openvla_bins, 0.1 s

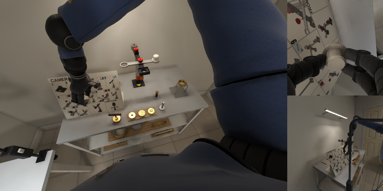R -340 13 557, -31 56 77, -14 77 -62, 25, tips 0 -25 175, 15 23 177, -15 22 178. Base. Camera 660, 0 -62 -78

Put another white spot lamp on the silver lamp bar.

141 114 126 127 135 136 17 128 128 128 128 128 128 128 128 128 128 128 128
